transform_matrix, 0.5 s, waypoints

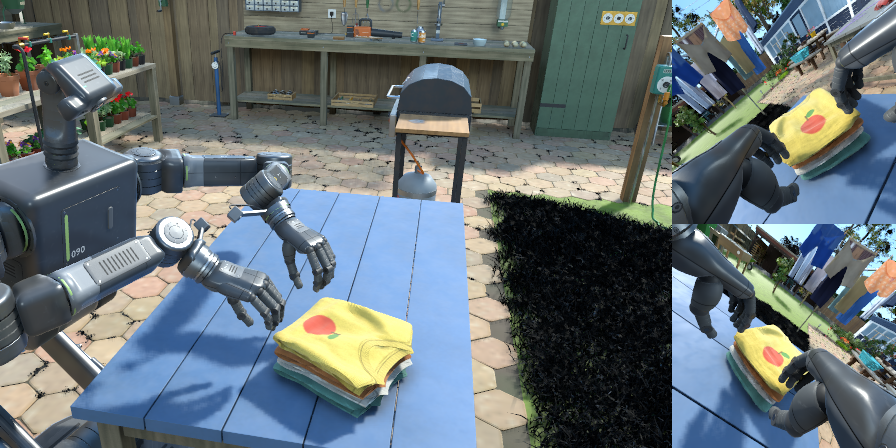R 549 -31 112, 23 15 -96, 92 28 26, 36, tips 15 22 124, 21 72 125, 4 72 125, -12 73 121, -27 74 109. L 569 121 110, 24 -13 -96, -94 20 -27, 36, tips 15 -21 124, 21 -72 125, 4 -72 125, -12 -72 122, -28 -75 109. Base. Camera 1025 -776 708, -37 83 -42, 91 41 2
right matrix: -0.312 0.923 0.226 0.549 0.947 0.284 0.150 -0.031 0.074 0.261 -0.963 0.112; gripper: 0.036; thumb: 0.015 0.022 0.124; index: 0.021 0.072 0.125; middle: 0.004 0.072 0.125; ring: -0.012 0.073 0.121; little: -0.027 0.074 0.109
left matrix: -0.228 -0.943 0.244 0.569 -0.971 0.202 -0.126 0.121 0.070 -0.266 -0.962 0.110; gripper: 0.036; thumb: 0.015 -0.021 0.124; index: 0.021 -0.072 0.125; middle: 0.004 -0.072 0.125; ring: -0.012 -0.072 0.122; little: -0.028 -0.075 0.109
base: 0.000 0.000 0.000

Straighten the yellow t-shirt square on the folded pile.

right matrix: -0.292 0.955 0.054 0.557 0.944 0.279 0.174 -0.058 0.151 0.102 -0.983 0.173; ring: -0.013 0.072 0.122
left matrix: -0.218 -0.973 0.072 0.583 -0.972 0.209 -0.107 0.145 0.089 -0.094 -0.992 0.172; ring: -0.013 -0.072 0.122
